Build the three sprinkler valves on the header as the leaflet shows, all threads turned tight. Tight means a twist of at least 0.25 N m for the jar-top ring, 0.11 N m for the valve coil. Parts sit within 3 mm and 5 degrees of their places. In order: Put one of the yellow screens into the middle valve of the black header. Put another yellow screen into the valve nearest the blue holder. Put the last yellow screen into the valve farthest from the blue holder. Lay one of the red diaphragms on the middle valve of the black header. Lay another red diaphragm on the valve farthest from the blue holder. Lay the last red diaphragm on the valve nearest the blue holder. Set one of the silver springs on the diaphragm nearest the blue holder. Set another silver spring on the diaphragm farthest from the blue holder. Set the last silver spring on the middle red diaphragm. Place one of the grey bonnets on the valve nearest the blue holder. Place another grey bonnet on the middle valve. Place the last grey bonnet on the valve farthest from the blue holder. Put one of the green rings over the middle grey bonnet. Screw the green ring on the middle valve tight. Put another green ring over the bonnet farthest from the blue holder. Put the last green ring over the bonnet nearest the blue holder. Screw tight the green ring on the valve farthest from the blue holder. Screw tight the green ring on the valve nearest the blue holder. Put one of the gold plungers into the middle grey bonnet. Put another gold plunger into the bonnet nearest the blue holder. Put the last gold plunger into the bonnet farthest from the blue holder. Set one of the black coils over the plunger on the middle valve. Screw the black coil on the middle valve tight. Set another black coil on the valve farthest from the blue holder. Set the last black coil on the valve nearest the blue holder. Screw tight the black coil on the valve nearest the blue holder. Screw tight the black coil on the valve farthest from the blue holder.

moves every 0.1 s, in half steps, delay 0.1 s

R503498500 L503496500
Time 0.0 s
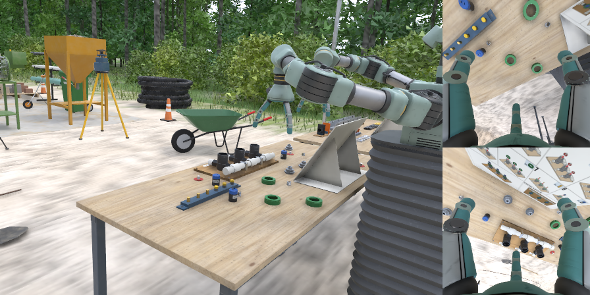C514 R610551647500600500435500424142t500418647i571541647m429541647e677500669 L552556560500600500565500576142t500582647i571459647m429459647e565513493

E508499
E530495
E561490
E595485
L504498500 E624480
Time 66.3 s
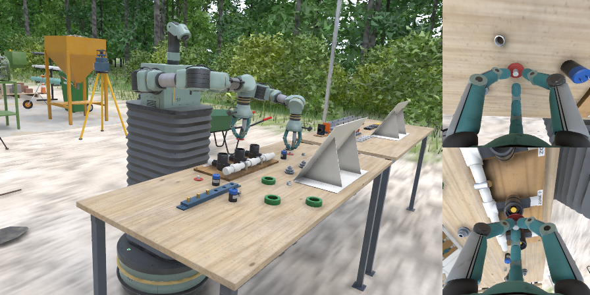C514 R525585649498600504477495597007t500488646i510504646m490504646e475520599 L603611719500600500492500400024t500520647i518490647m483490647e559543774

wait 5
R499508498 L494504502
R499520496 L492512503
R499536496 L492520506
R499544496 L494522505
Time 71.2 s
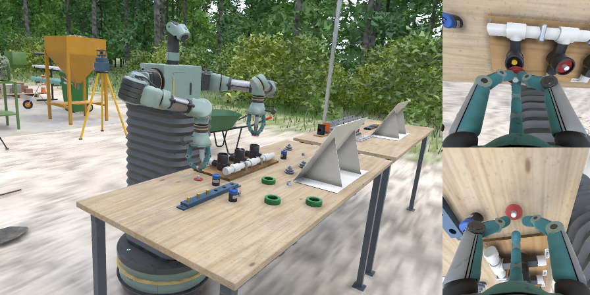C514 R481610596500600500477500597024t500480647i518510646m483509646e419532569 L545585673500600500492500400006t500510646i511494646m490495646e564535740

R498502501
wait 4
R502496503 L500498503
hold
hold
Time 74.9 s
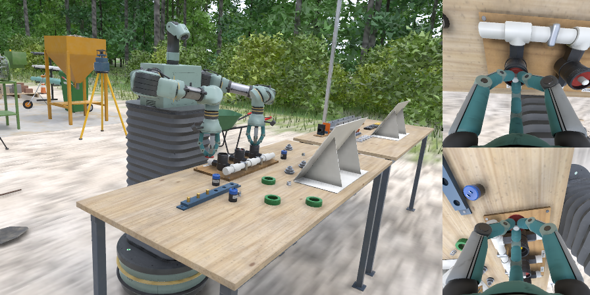C514 R492595608500600500477500597007t500489646i510505646m489506646e431525571 L546599674500600500492500400006t500510646i511494646m490495646e563545742

R563450580
R552462566
R536474548
R523482530
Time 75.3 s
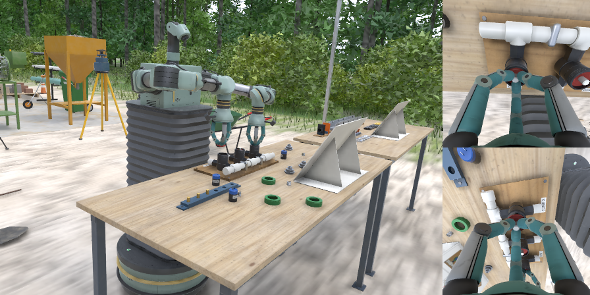C514 R503587621500600500477500597007t500489646i510505646m489506646e447519578 L546599674500600500492500400006t500510646i511494646m490495646e563545742

R509490516
hold
R498498501
hold
hold
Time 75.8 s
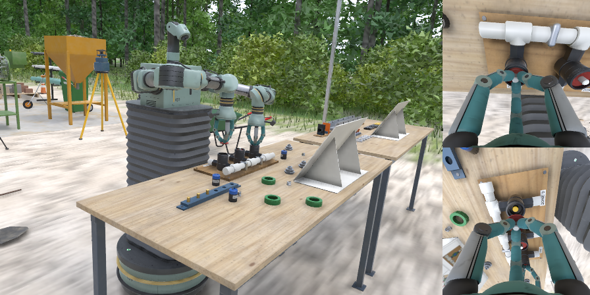C514 R506585624500600500477500597007t500489646i510505646m489506646e451518580 L546599674500600500492500400006t500510646i511494646m490495646e563545742

hold
hold
R497498500
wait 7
R496508498 Lt500494497i491505495m509504495
R495520496 Lt500499500i499501500m501500500
R494536495 Lt500501500i501499500m499499500
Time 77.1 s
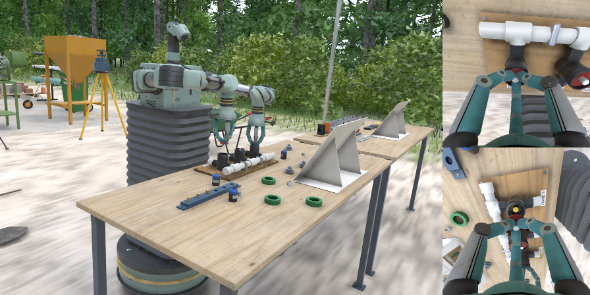C514 R506586624500600500477500597007t500489646i510505646m489506646e451519580 L546599674500600500492500400007t500510646i511494646m490494646e563545742

R495544496 L498496501t500503500i502499500m498499500
R496546498 L498494501t500504499i503498499m497499499
R497540500 L498490501t500507500i505497500m494497500
R496532501 L498484501
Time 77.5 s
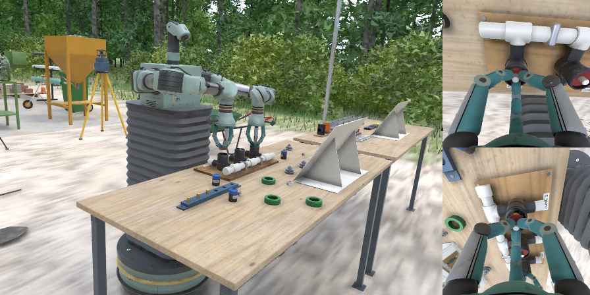C514 R505593623500600500477500597007t500489646i510505646m489506646e451523580 L546599674500600500492500400012t500514646i513493646m488493646e563545742

R498522501 L497478500t500505501
R498514501 L497466500t500504500i503498500m496498500
R498508501 L497452500t500503500m497498500
R498504501 L498440501t500502500
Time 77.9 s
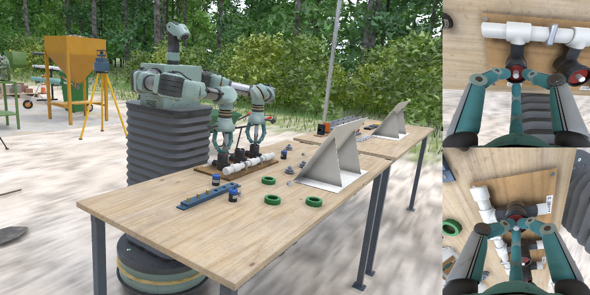C514 R505598623500600500477500597007t500489646i510505646m489506646e451527579 L546596674500600500492500400025t500521646i518490646m483490646e564543742

L498434501
L498432501
L498434501
L496444501
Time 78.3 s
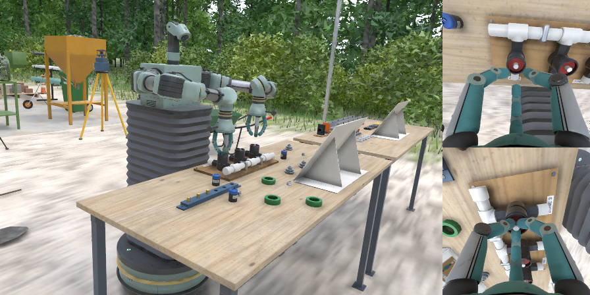C514 R505599623500600500477500597007t500489646i510505646m489506646e451527579 L546585674500600500492500400029t500522646i519489646m480489646e564536741

L496456501
L497474500
L498486501
hold
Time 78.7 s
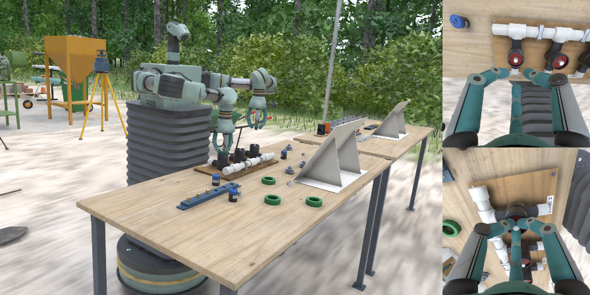C514 R505599623500600500477500597007t500489646i510505646m489506646e451527580 L546577674500600500492500400029t500522646i519489646m480489646e564530741

hold
Rt500506498i493496497m508496496
Rt500502499i498499499m503499499
Rt500499500i501500500m499500500
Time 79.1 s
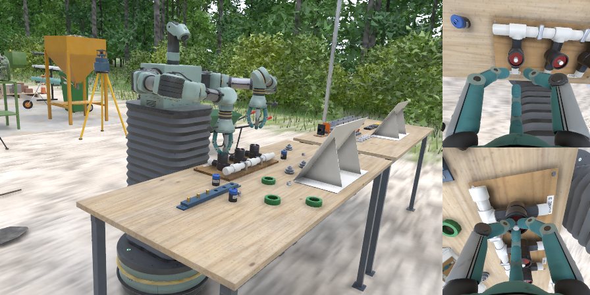C514 R505599623500600500477500597008t500489646i510505646m489506646e451527580 L546577674500600500492500400029t500522646i519489646m480489646e564530741

Rt500498500i502501500m498501500
Rt500497500i502502500m497501500
R497496500t500496500i503502500m496502500
Rt500493500i506503500m496503500
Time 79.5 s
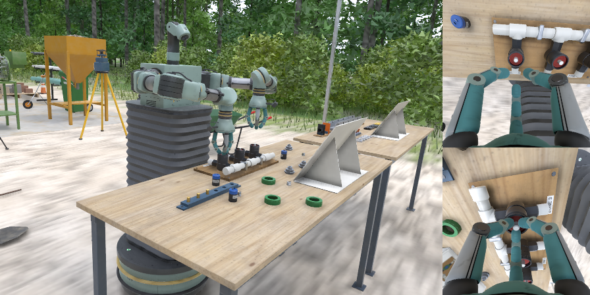C514 R505599623500600500477500597012t500487646i512507646m486507646e451527580 L546577674500600500492500400029t500522646i519489646m480489646e564530741

Rt500492501i507504501m496503501
Rt500492501i506504501m496503501
Rt500492502i506504501
R497500500t500492502m497502501
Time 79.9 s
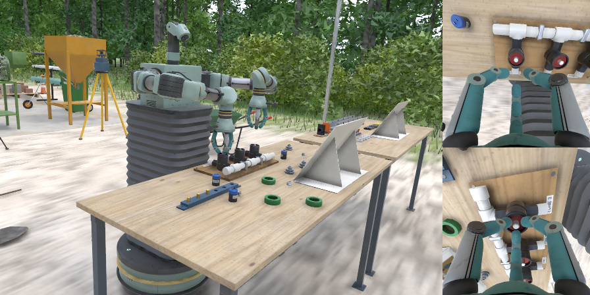C514 R505598623500600500477500597021t500482645i516509645m484509646e451527579 L546577674500600500492500400029t500522646i519489646m480489646e564530741

R497498500
R497496500t500499501i497498500m504498499
R497490500t500506498i491494496m510494495
R496482501t500510497i488493495m512493494
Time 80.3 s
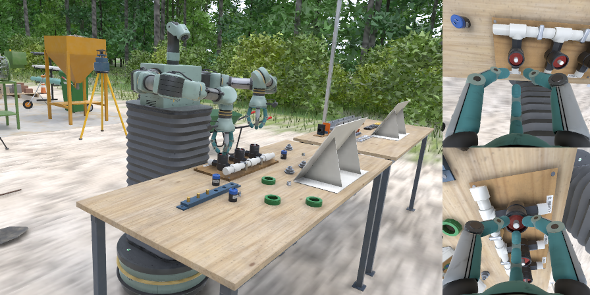C514 R505598623500600500477500597023t500479646i517510645m484509646e451527579 L546577674500600500492500400029t500522646i519489646m480489646e564530741

R497466502t500506498i494497497m505497497
R497452502t500496501i505503502m495503502
R498440501t500491503i511506505m488507505
R498432501i510506504
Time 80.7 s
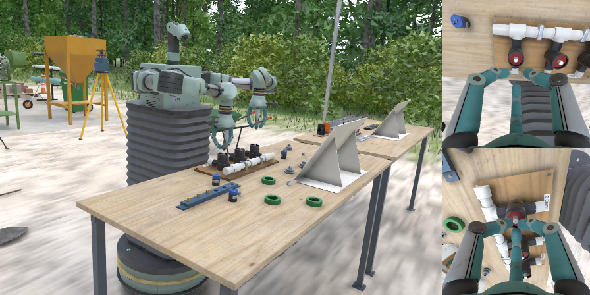C514 R505592623500600500477500597013t500483644i512507643m489506643e451524579 L546577674500600500492500400029t500522646i519489646m480489646e564530741

R498432501
R498434501
R498446501
R498458501
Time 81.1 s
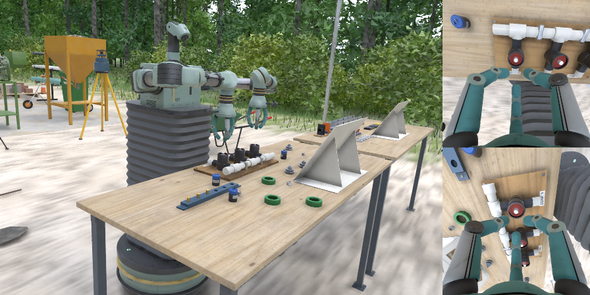C514 R505581623500600500477500597029t500478646i519511646m481511646e450517580 L546577674500600500492500400029t500522646i519489646m480489646e564530741

R498472501
hold
hold
hold
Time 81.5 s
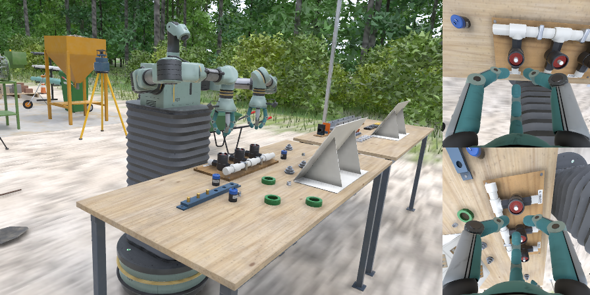C514 R505577623500600500477500597029t500478646i520511646m481511646e450513580 L546577674500600500492500400029t500522646i519489646m480489646e564530741

B501500500
B507499498
B517497496
B526496494
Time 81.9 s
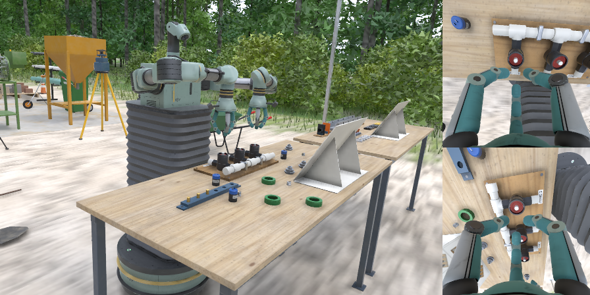C514 R506576622500600499477501597029t500478646i520511646m481511646e450513580 L546576673500600499492499400029t500522646i519489646m480489646e565530740

R504504492 B526497494
B518498496
hold
hold
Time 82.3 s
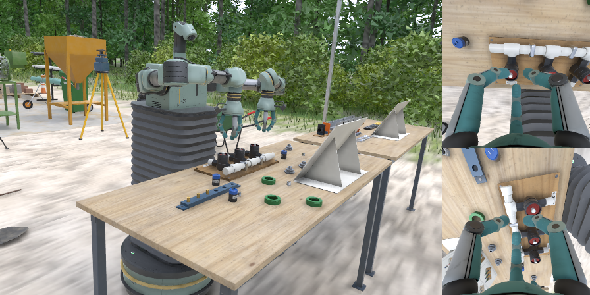C514 R513578612499600501479499598029t500478646i520511646m481511646e455513573 L554578663499600501490501400029t500522646i519489646m480489646e572530731

hold
hold
hold
hold
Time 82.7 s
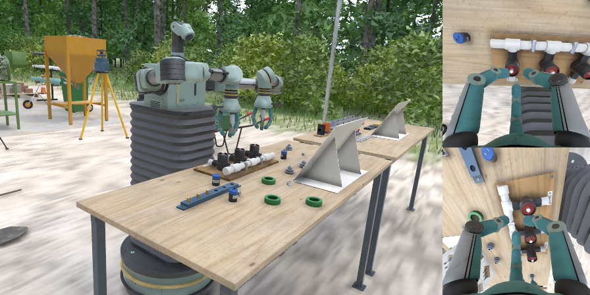C514 R510576615500600499478501598029t500478646i520511646m481511646e455513572 L551576666500600499490499400029t500522646i519489646m480489646e572530731

hold
hold
hold
hold
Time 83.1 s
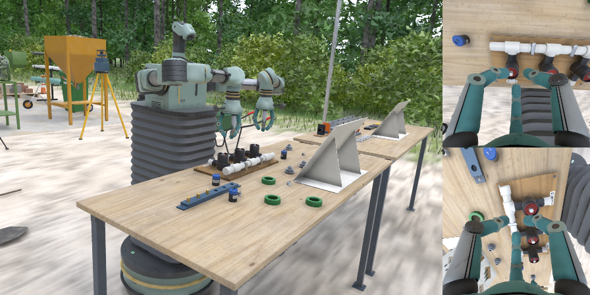C514 R511577614500600500478500598029t500478646i520511646m481511646e455513572 L553577664500600500490500400029t500522646i519489646m480489646e572530731

hold
hold
R501506489 L508504507
R502514476500498500500 L519510518
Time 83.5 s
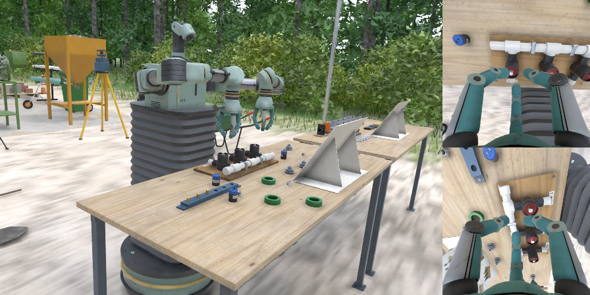C514 R511577614500600500478500598029t500478646i520511646m481511646e455513572 L553577665500600500490500400029t500522646i519489646m480489646e572530731

R504524454500496500500 L540520535
R508530435 L561526549
R512538412500496500500 L583532564
R516544394500494500500 L600536576
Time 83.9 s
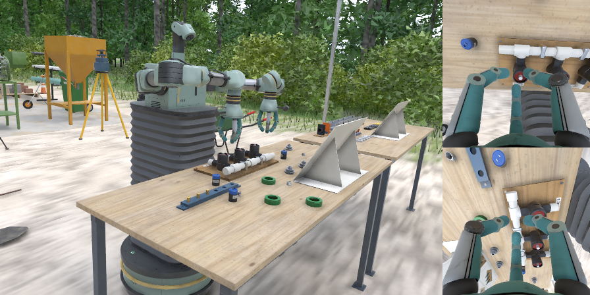C514 R512581606500600500477500597029t500478646i520511646m481511646e452515571 L560581671500600500490500400029t500522646i519489646m480489646e573531738

R518548377 L613540587
R519552368499494498500 L621544593
R518556364499494498500 L624548596
R518556364 L625550598
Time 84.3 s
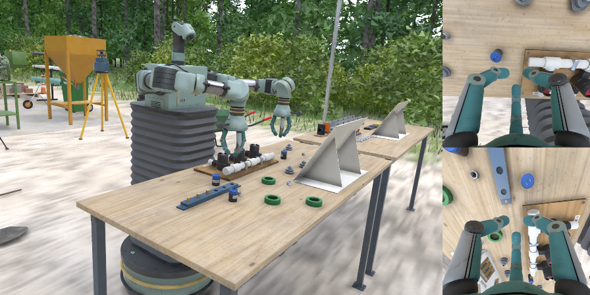C514 R516590584499600500473499596029t500478646i520511646m481511646e448520568 L581588685499600500490500400029t500522646i519489646m480489646e571533753

R516556378499496498500 L625550598
R516554394499494498500 L624550594
R512552417 L613548587
R508550435499494498500 L598548576
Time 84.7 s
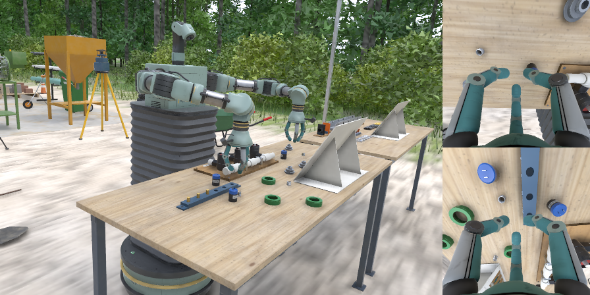C514 R519600563500600501470499595029t500478646i520511646m481511646e449526568 L603598702499600500490500400029t500522646i519489646m480489646e569535763

R504544456 L575544561
R501540472499494498500 L559540546
R499532483 L539536530
R498526491500496500500 L525532519
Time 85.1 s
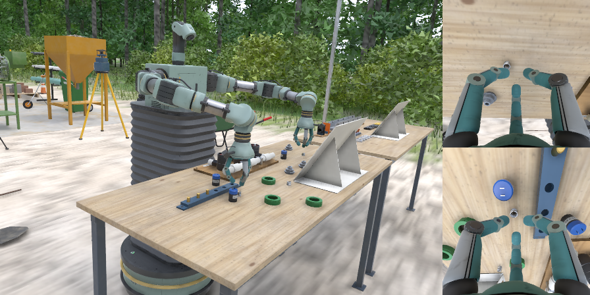C514 R520609555500600500467500594029t500478646i520511646m481511646e452532569 L617606712499600500490500400029t500522646i519489646m480489646e568538764

R498514497 L511526511
L505520506
L500510503
hold
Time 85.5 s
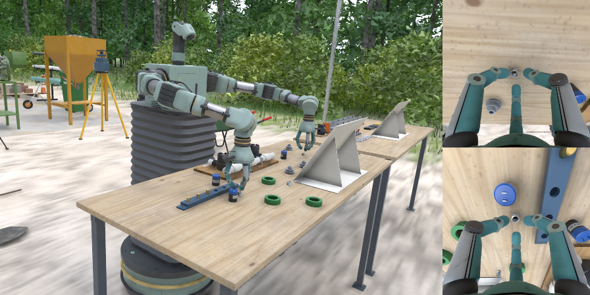C514 R520612555500600501466499594029t500478646i520511646m481511646e453535570 L620611714500600500490500400029t500522646i519489646m480489646e568541762

R497498500
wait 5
L496496498
hold
hold
